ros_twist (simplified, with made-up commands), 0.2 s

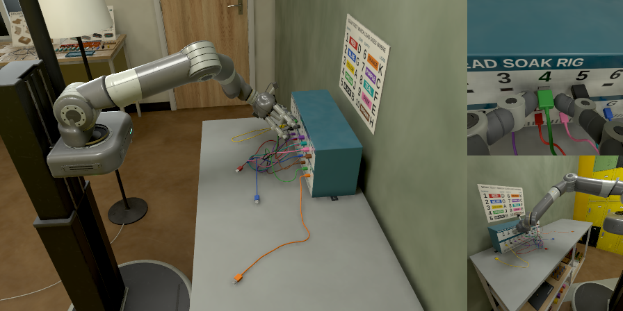R 759 315 159, 83 -17 -53, -15 -99 7, 18, tips 0 -21 175, 30 121 160, 0 20 178, -30 119 162. Base. Camera 510 -1015 893, 0 83 -55, 100 -4 -5

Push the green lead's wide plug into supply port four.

twist: {linear: {x: -0.020, y: 0.000, z: -0.001}, angular: {x: 0.08, y: 0.00, z: 0.09}}
gripper: {position: 0.023}
thumb: {thumb_x: 0.000, thumb_y: -0.007, thumb_z: 0.004}
index: {index_x: 0.000, index_y: 0.009, index_z: -0.002}
middle: {middle_x: 0.000, middle_y: -0.001, middle_z: 0.005}
ring: {ring_x: 0.000, ring_y: 0.019, ring_z: -0.021}
cmd_vel: {linear: {x: 0.000, y: 0.000}, angular: {z: 0.00}}
